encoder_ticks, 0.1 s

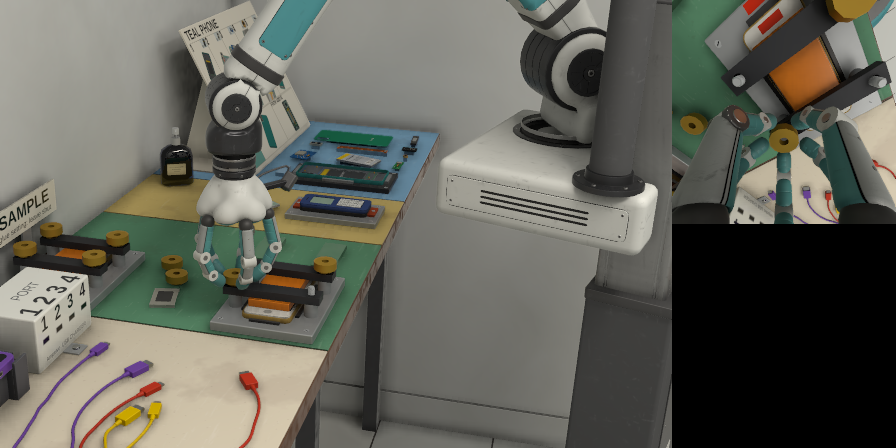R joints -43 33 112 0 34 -65, 414 336 67, 0 0 -100, -32 95 0, 39, tips 0 -27 146, 26 -9 147, 16 22 146, -16 22 146, -26 -8 146. Torso joints 723. Base. Camera -336 1358 654, 46 -80 -37, -86 -51 3
1555,2429,3327,2053,2435,1303,39,0,-27,146,26,-9,147,16,22,146,-16,22,146,-26,-8,146,723,0,0,2048

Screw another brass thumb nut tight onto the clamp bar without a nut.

1553,2428,3330,2045,2431,1003,38,0,-27,146,25,-8,146,16,22,146,-16,22,146,-26,-8,146,723,0,0,2048
